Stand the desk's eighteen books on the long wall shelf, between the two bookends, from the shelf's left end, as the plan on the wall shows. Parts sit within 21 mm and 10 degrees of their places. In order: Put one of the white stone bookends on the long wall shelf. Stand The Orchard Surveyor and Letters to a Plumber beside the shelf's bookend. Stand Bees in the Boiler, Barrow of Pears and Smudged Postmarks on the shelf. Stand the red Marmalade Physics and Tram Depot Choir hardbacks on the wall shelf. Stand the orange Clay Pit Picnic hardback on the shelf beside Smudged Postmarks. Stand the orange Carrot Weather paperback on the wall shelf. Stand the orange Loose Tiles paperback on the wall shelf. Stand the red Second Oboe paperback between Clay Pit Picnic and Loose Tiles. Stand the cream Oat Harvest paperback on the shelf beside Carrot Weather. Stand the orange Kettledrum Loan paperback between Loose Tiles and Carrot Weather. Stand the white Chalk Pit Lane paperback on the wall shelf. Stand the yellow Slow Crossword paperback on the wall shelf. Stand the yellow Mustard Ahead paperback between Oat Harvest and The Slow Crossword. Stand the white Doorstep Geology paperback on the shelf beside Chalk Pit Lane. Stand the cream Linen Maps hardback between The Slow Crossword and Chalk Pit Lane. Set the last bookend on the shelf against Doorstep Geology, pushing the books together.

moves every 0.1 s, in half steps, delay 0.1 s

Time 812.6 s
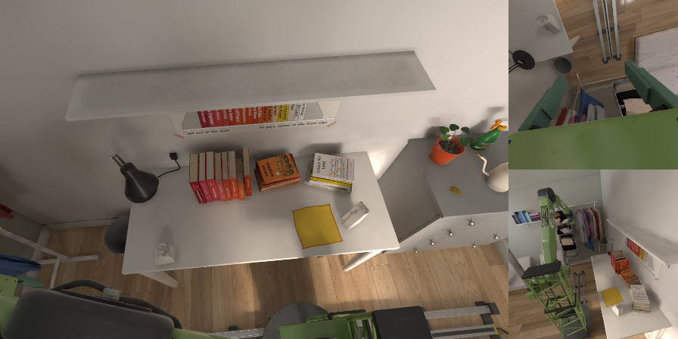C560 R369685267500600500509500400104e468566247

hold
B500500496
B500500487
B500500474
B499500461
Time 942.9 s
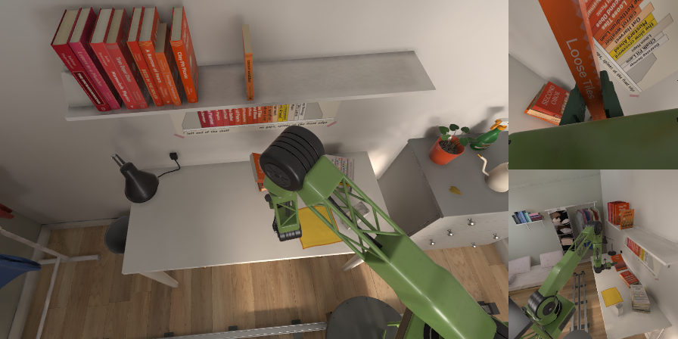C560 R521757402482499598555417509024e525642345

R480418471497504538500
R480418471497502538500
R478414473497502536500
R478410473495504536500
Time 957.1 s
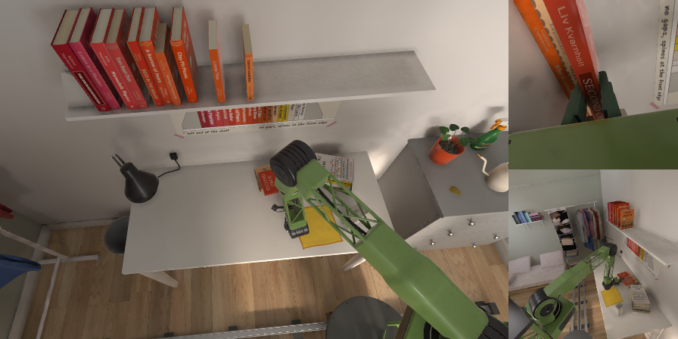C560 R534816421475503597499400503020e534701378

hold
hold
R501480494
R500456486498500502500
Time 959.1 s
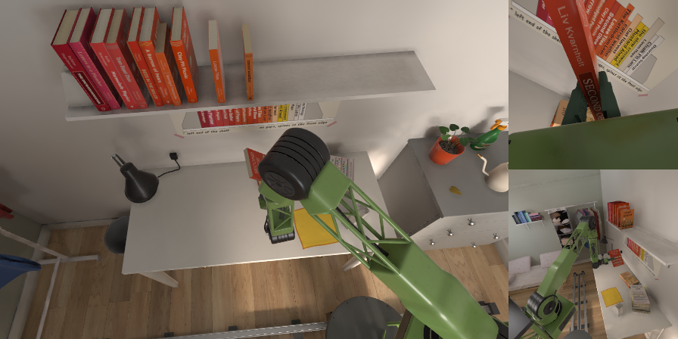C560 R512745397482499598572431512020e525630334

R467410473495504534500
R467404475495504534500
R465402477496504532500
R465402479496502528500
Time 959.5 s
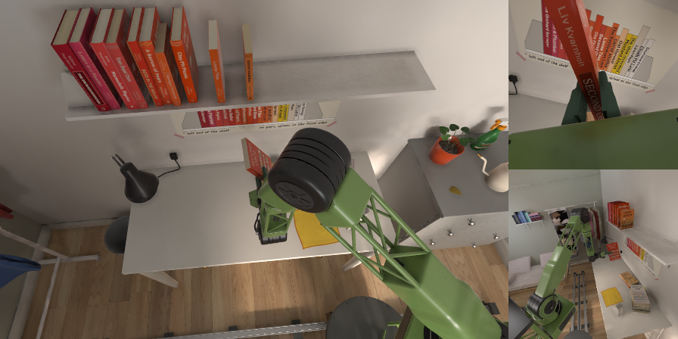C560 R506725391486498599587453512020e529612319

R462402482499502524500
R462402486499502522500
R459402490497502518500
R460400494498500516500
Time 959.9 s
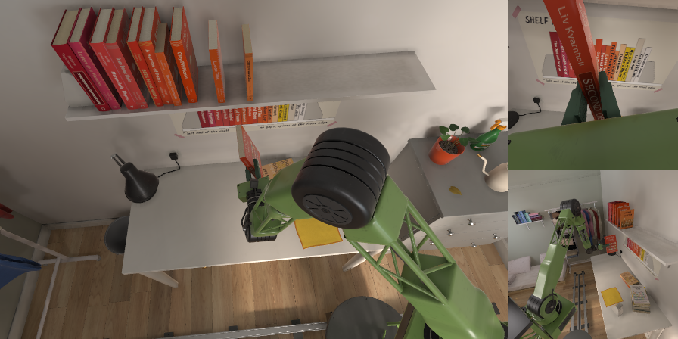C560 R497704387488499599595471511020e538596306

R458400496500500514500
R458402496500500512500
R458402496501500510500
R460402498501502510500
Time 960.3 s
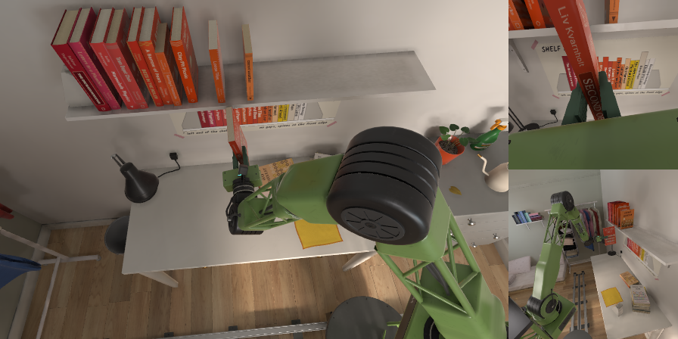C560 R488683386489499599598481510020e548584297

R458402498498502512500
R456402496498500512500
R458402496501500510500
R460402500501500510500
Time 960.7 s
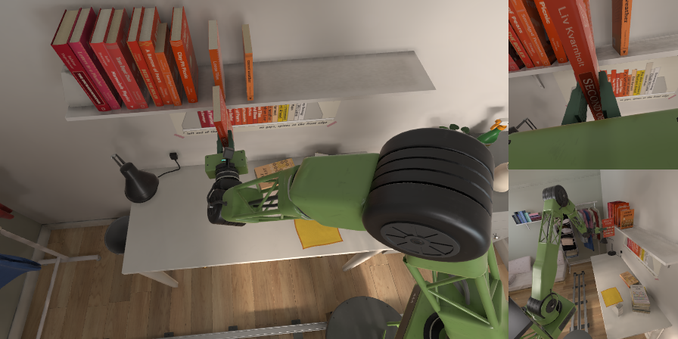C560 R479662386491500600599490509020e555576290

R460406498501500510500
R464412497501500510500
R470432498501500508500
R480456499501500506500
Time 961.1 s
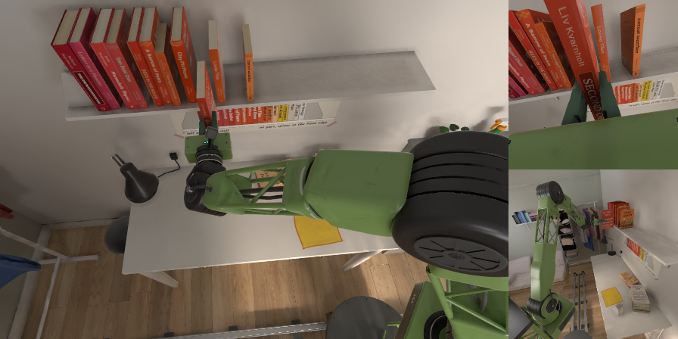C560 R470641386491500600600497509020e560572285

R490478499
R498490500
hold
hold
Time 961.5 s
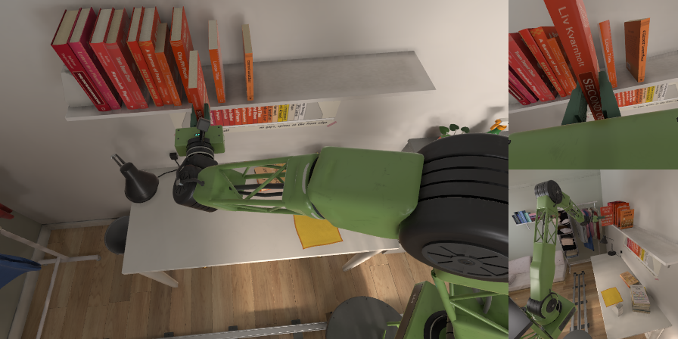C560 R468635385491500600600500509020e561571284

hold
hold
R500500500500500500500
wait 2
R499500520
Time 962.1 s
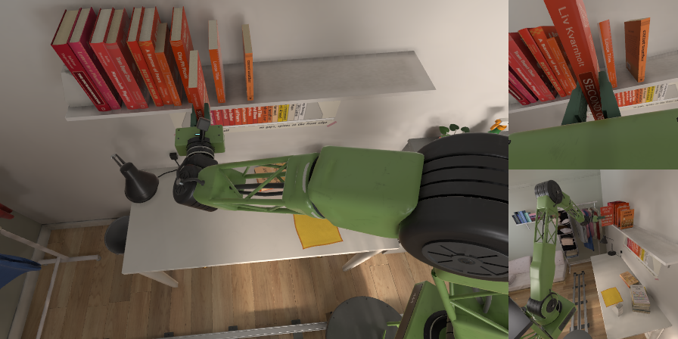C560 R468635386491500600600500509020e561571284

R496502542
R493504566
R491506579
R493506590
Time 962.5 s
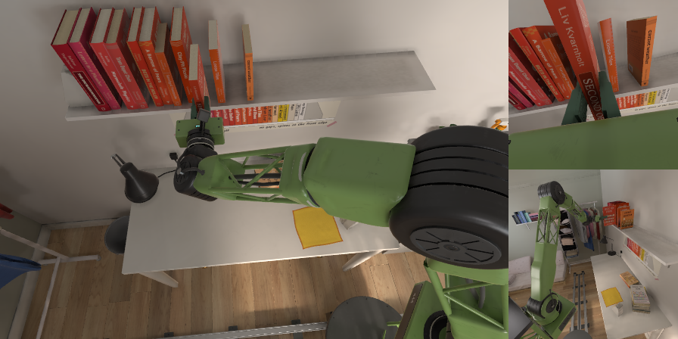C560 R467636394492500600600500508020e560573289

R493506594
R491506594
R491508592
R493514578
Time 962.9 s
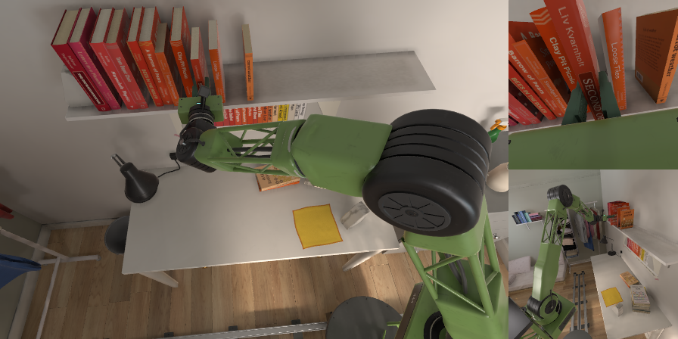C560 R465637414492500600600500508020e557579300

R494520560
R497526536
R498526516
R500514502
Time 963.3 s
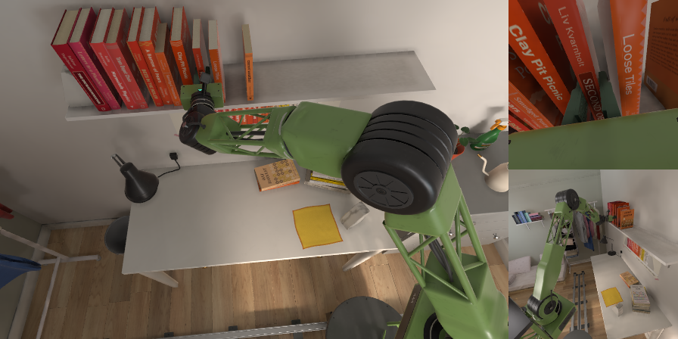C560 R464642428491500600600500509020e553585309

hold
R500506500
hold
R500506500498500500510
R500506500498500500508
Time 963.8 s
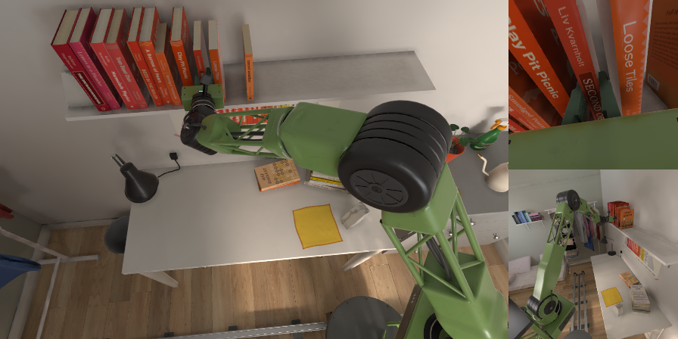C560 R464643428491500600600500509020e553585310

hold
R500498500
hold
R500498500
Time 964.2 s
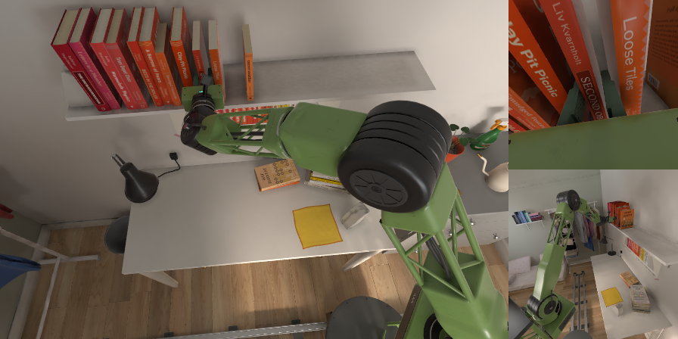C560 R464644428491500600600500509028e553586310

R501498496
R501498476
R505498450
R507498424
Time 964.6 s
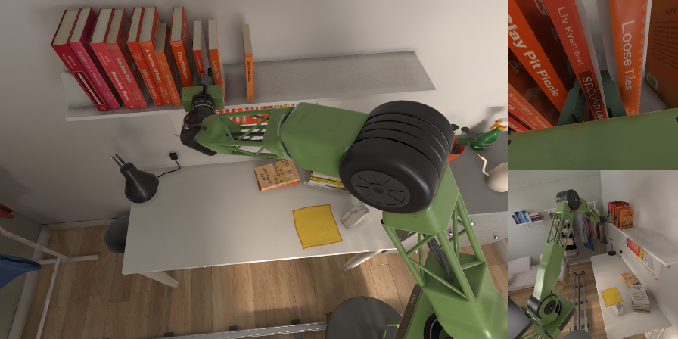C560 R464644426491500600600500509028e553585309

R510502413
R511516423501500496500
R514534441501500494500
R525560465500498488500
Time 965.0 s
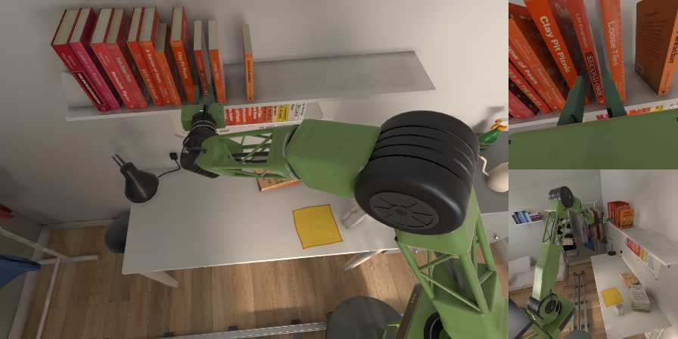C560 R466644409491500600600499509028e555580299

R537580481499494482540
R544594492497492477540
R545598494498494473540
R546600492500494474540
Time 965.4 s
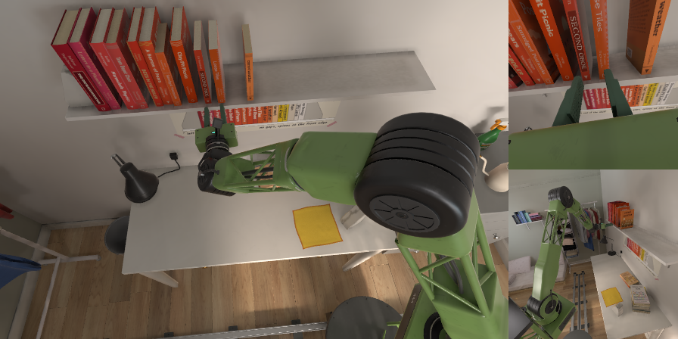C560 R473661404487502599598487513042e555580300

R546600490499492476535
R548600493497492475500
R548600493497494475500
R546600492497494475500
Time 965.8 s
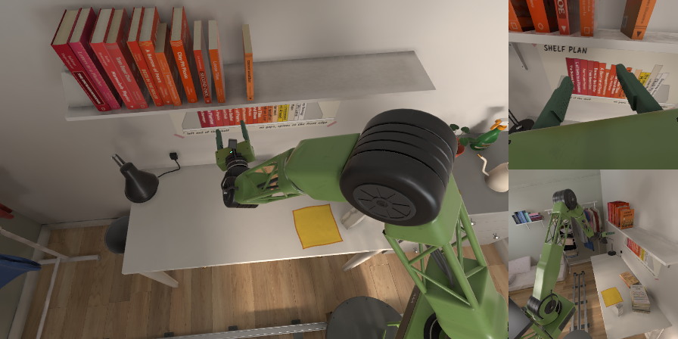C560 R483683402482506598593468519081e552584305

R545602494498492473500
R547600499500492474500
R548600503499492476500
R546602506497492475500
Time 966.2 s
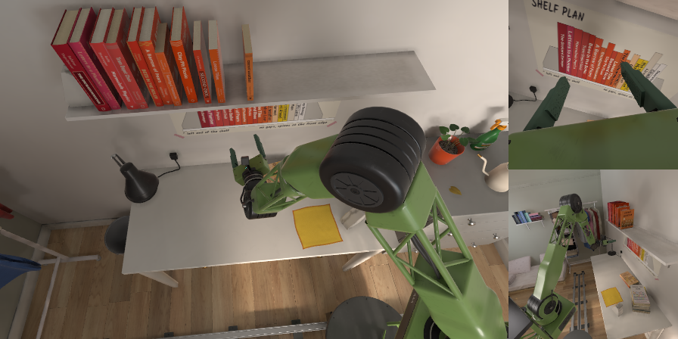C560 R494704400478511597584451524091e547592313

R547600509498494473500
R545600512500494474500
R542600514499492476500
R546602517497492475500
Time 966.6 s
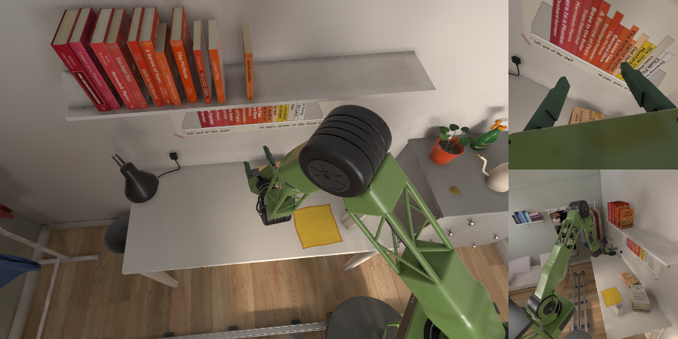C560 R504726402475516596571436529091e541604325

R546598519499492476500
R543600522499492476500
R543600524497492475500
R545600525497494475500
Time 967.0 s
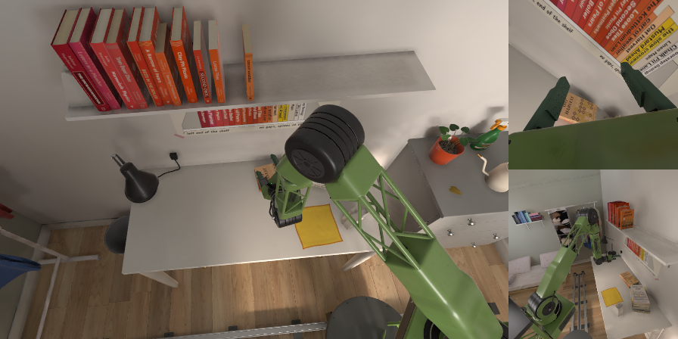C560 R513749406473522594556425534091e538620340

R545598525500494474500
R543600524500492474500
R545598525499492476500
R543594524499492478500
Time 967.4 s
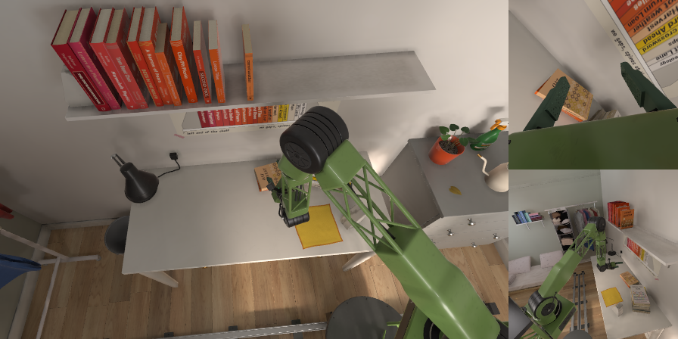C560 R523770411473528592539416537091e538637355

R539588522497492477500
R532570517499494482500
R523546511499496490500
R511524506499500496500
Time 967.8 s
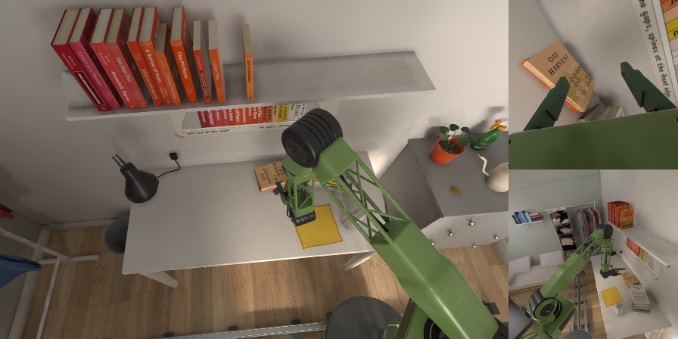C560 R532789416473533590522411540091e541653368

hold
hold
hold
hold
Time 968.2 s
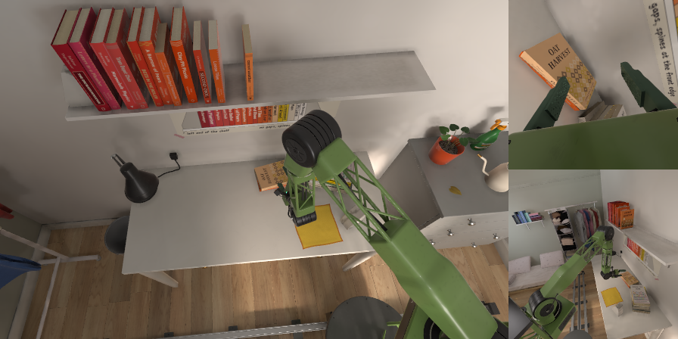C560 R533792416473534590521411540091e541655370

hold
hold
R495508522505496493500
R492520545508494485500
R486532569511492479500
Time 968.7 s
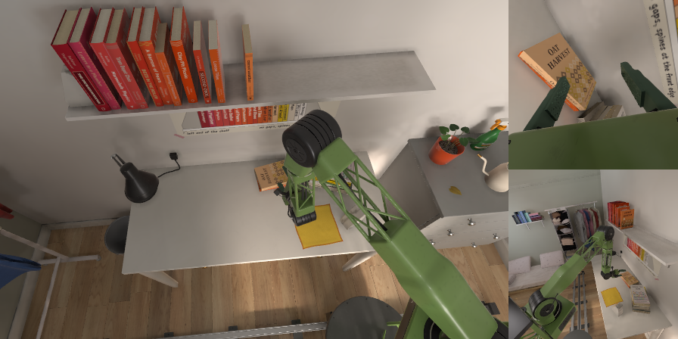C560 R533792418473533590518410539091e542656371

R482534582516490476500
R482540582516492476500
R484546572513492478500
R489540547508494485500
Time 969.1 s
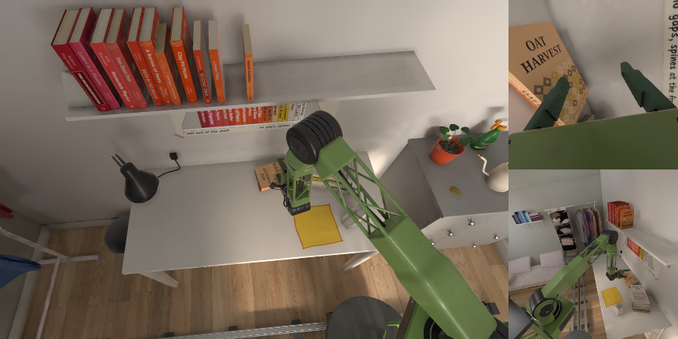C560 R529800435473529592500405531091e545666378

R497534520503496492500
R503520492
R508510475
R514510460
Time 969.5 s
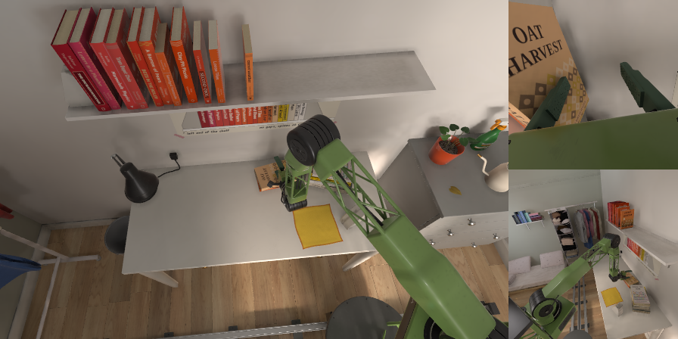C560 R528806440472527592492404526090e546674381

R515510454
R512510461
R510506469
R510494475
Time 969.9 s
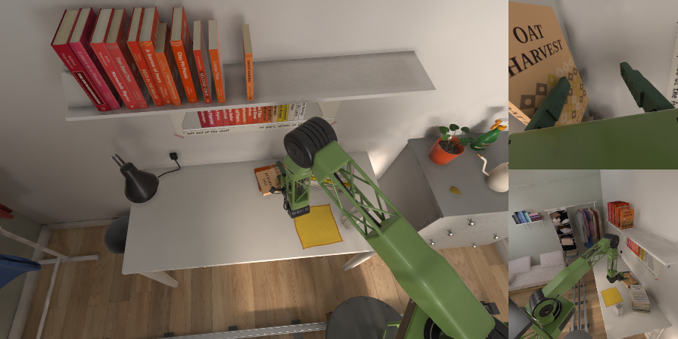C560 R530806433472526592492403525089e544675380

R507482477
R508480469500500500500
R514488456504500501500
R519500438506502501500
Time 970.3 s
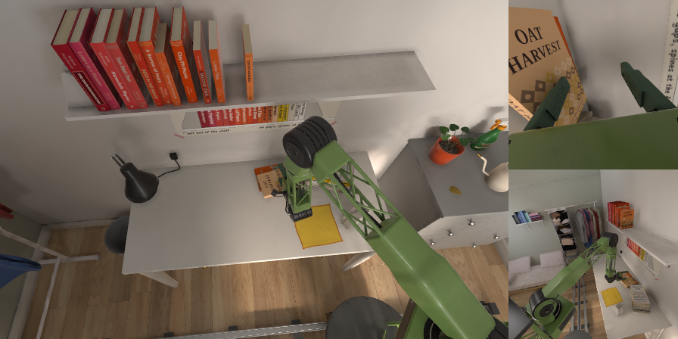C560 R532803427472526592492404525091e543672378

R523502422506502503500
R526502419508500503500
R525504427508500503500
R518504442506500501500
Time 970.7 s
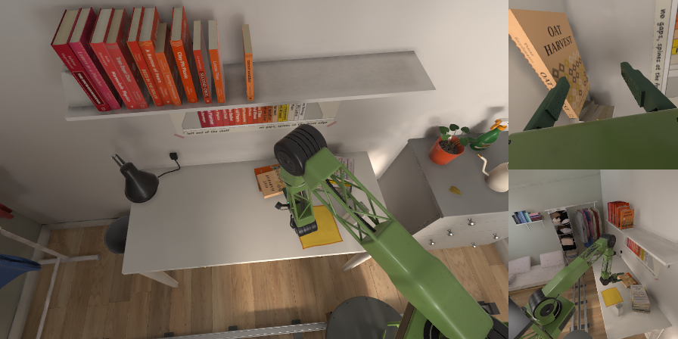C560 R537803411472522593494402521091e536677374

R512502459504500501500
R507502481
hold
hold
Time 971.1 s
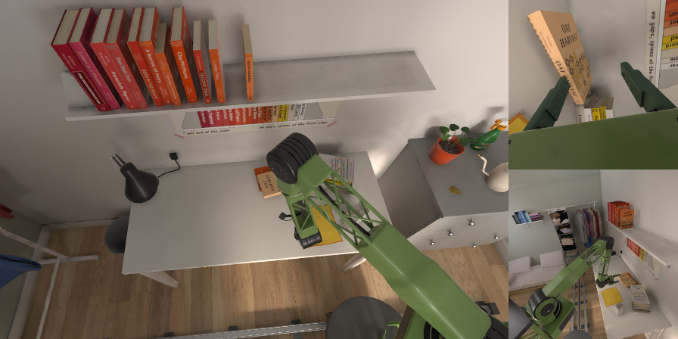C560 R540804402472519594495402518091e531683371

hold
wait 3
R499520506506500501500
R496540512512500504500
R495554518514500504500
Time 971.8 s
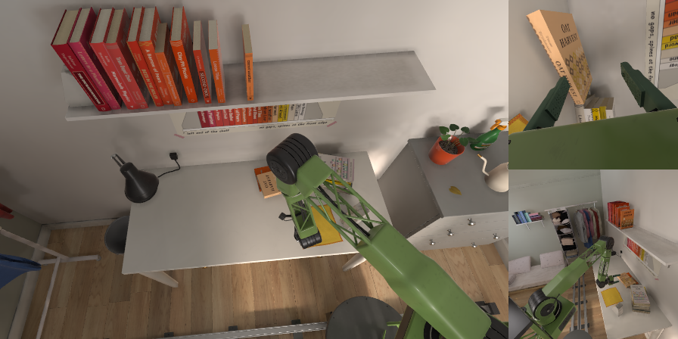C560 R540805403472517594495401516091e531686372

R495554520514500504500
R492540529510500503500
R486522538
R485506546502500500500
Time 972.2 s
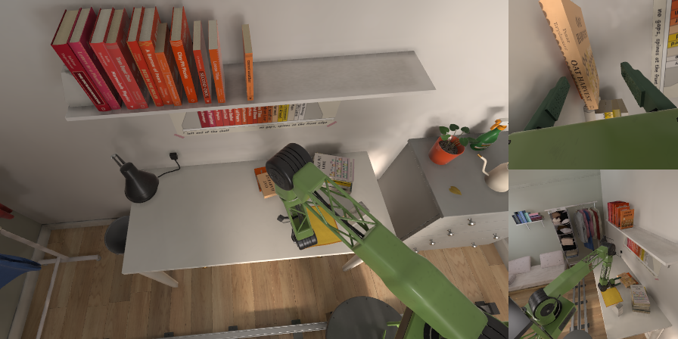C560 R538816408471508596498400507091e531702375

R485502548
R488500545
R489498535
R493500519
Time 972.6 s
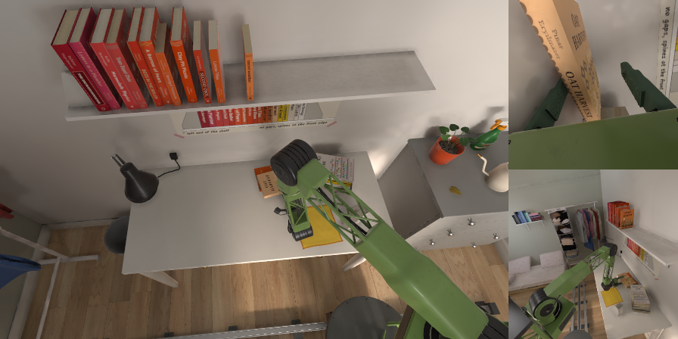C560 R535817418472507596498400506091e535700378

hold
R500500500
R500500500500500500460
R500500500500500500460
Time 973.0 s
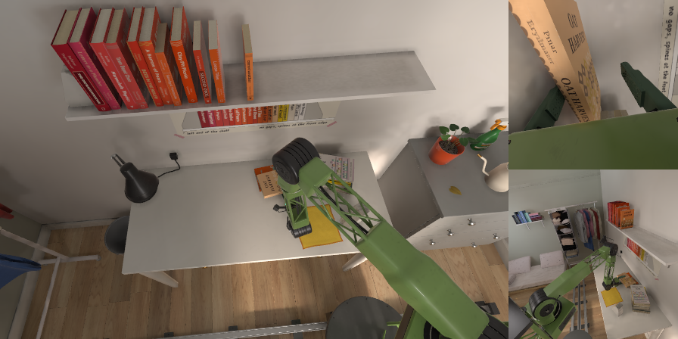C560 R535817420471507596498400507091e536700379

R500500500500500500460
R500500500500500500460
R500500500500500500460
R500498500500500500460
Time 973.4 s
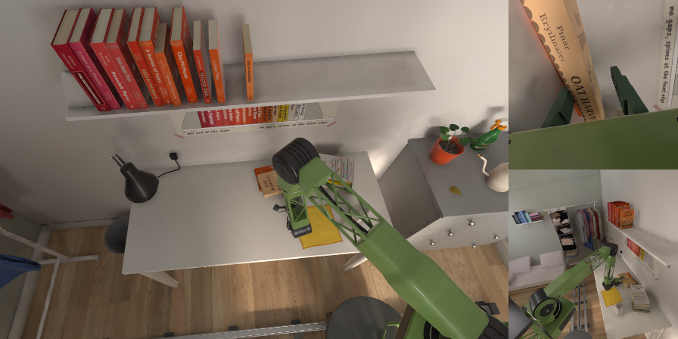C560 R535817420471507596498400507050e536700379

hold
hold
hold
hold
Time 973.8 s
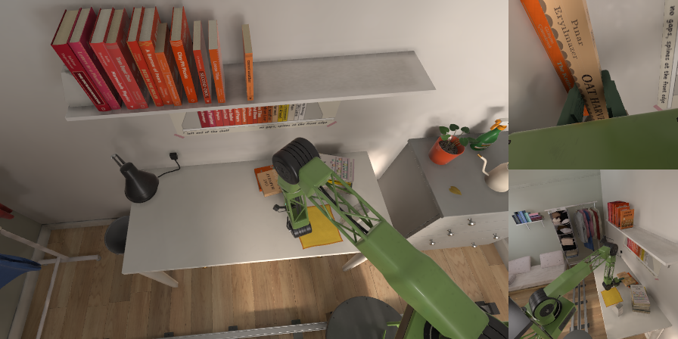C560 R534817420471507596498400507028e536700379

hold
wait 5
R501476492
R502450484499500504500
R497424477499502510500
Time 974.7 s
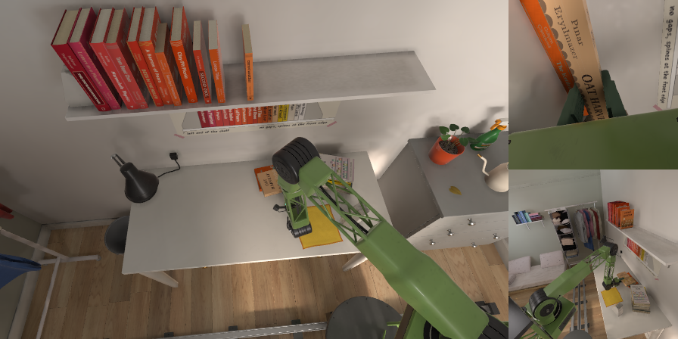C560 R535816420471508596497400507028e536698379

R490410472500502516500
R484400467499504520500
R482396467498504526500
R482396467498504530500
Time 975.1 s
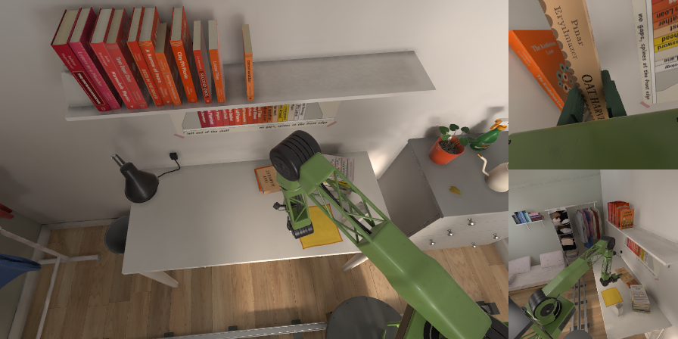C560 R533797414472507596508401509028e533680372

R482398469495504534500
R484402469495506536500
R486406470497506536500
R486412472497506536500
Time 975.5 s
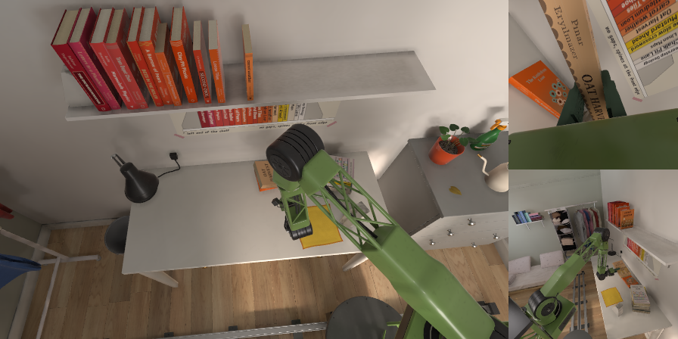C560 R529775407475504597533406512028e530659361

R486412474497504536500
R486412474497504536500
R486414474495506536500
R486414472495506536500
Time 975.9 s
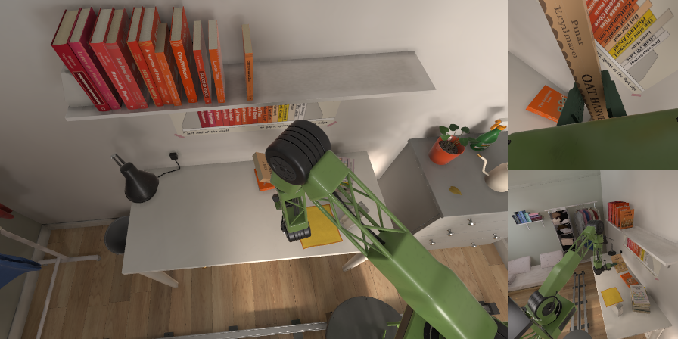C560 R526756401478501597557419514028e529641349

R486412472497504534500
R488412474497504534500
R488408474497506536500
R486402474495506536500
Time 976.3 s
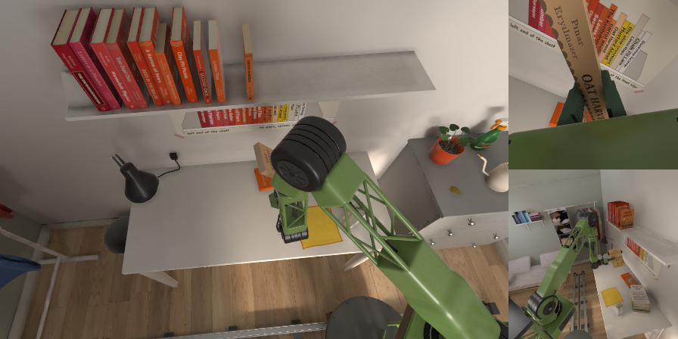C560 R523738395482500598577438514028e532622335

R485398476495504534500
R489394480497504532500
R488392484498504528500
R488390488499502524500
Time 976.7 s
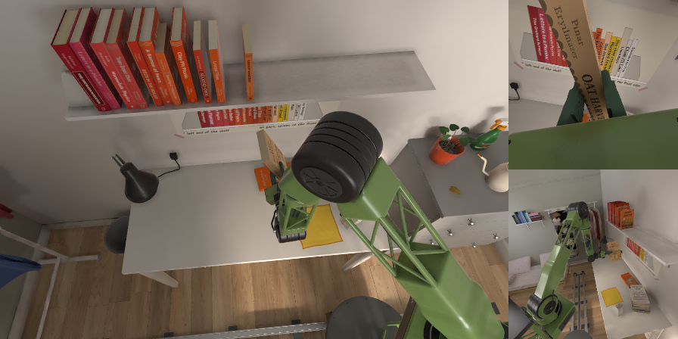C560 R520716390486499599591461513028e540601320

R489390490499502522500
R489392494499502518500
R490392497500502516500
R492390499500502514500
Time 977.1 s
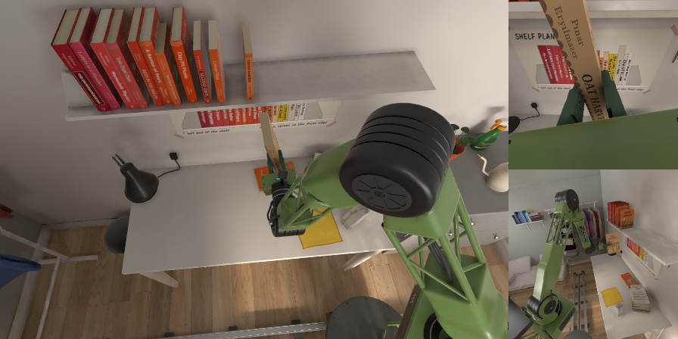C560 R518692388488500599596476512028e555583306

R494390501500502512500
R492390501500502512500
R492390501500502512500
R490390501500500512500
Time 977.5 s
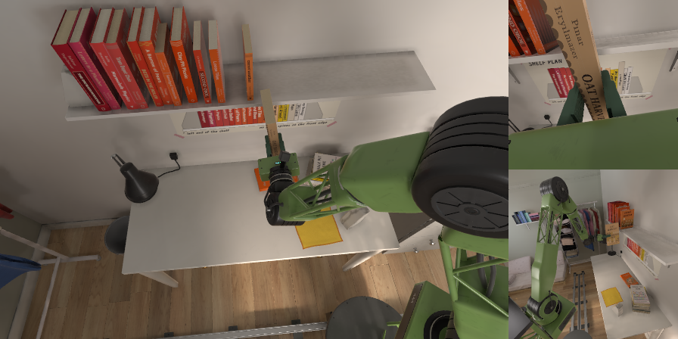C560 R516669388490500599599486510028e571568295

R492392501500500512500
R492396501500502512500
R492402501501502510500
R494422501501500508500
